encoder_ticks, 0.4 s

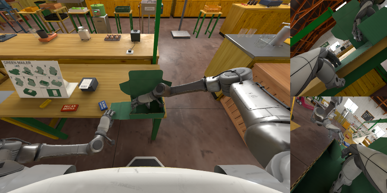R joints 69 39 -103 89 -46 18 106, 515 31 834, 3 16 -99, -5 99 16, 104, tips 9 -10 133, 25 113 134, 7 113 135, -12 114 131. L joints 18 59 -88 107 -68 -71 129, 461 243 793, 68 -6 -73, -72 7 -69, 47, tips 13 -19 134, 25 -81 136, 6 -83 136, -11 -82 132. Torso joints 770. Base. Head 0 52. Camera 128 1 1463, 62 0 -78, 0 -100 0
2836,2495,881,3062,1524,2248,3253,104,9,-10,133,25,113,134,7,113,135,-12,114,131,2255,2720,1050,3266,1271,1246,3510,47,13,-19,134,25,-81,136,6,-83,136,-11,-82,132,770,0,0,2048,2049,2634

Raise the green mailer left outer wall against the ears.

2812,2484,893,3037,1513,2258,3244,104,9,-10,133,25,113,135,7,113,135,-12,112,131,2260,2733,1054,3291,1294,1258,3492,38,13,-20,134,25,-78,135,6,-70,134,-11,-82,131,769,0,0,2048,2050,2634
